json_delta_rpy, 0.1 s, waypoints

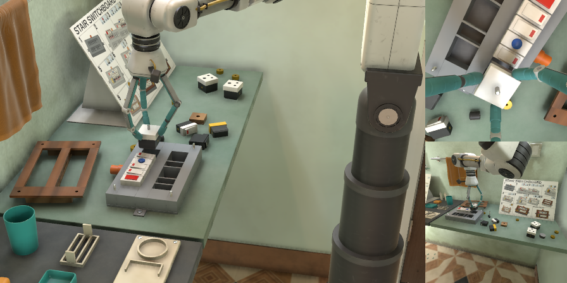R 505 -145 96, 3 0 -100, 100 0 3, 44, tips 0 -25 197, 27 14 199, -26 14 199. Base. Camera 88 1057 779, 19 -85 -49, -98 -21 -1

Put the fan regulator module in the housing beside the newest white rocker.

{"arm": {"position": {"x": -0.8, "y": 3.4, "z": -1.5}, "rotation": {"roll": 0.5, "pitch": -0.1, "yaw": 0.7}, "grip": 0.17, "thumb": {"thumb_x": 0.0, "thumb_y": 10.7, "thumb_z": -2.8}, "index": {"index_x": -25.2, "index_y": -9.3, "index_z": -7.9}, "middle": {"middle_x": 26.6, "middle_y": -9.6, "middle_z": -8.0}}, "base": {"forward": 0.0, "left": -0.1, "turn_left": 0.0}}
